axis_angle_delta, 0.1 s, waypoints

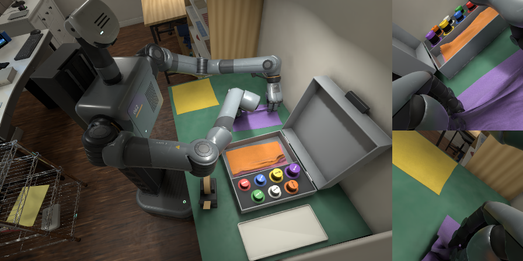R 459 222 808, 0 0 -100, -28 96 0, 0, tips 17 44 121, 24 57 124, 6 54 123, -14 43 57. L 613 275 807, 0 0 -100, -29 96 0, 0, tips 17 -44 121, 24 -56 125, 6 -53 123, -14 -43 56. Base. Camera 476 -449 1599, -22 55 -80, 97 19 -13

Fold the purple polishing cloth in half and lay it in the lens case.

right position: -0.1 -0.2 0.6; rotation: -0.38 0.26 -0.89 0.2; thumb: 0.4 2.5 -1.3; index: -0.1 -1.6 -0.7; middle: 0.0 -1.1 -0.5; ring: 0.0 0.0 0.0
left position: 0.0 -0.1 0.6; rotation: -0.19 -0.17 -0.97 0.4; thumb: 0.4 -2.4 -1.2; index: -0.1 1.7 -0.7; middle: 0.0 1.2 -0.6; ring: 0.0 0.0 0.0
base: 0.0 0.0 0.0
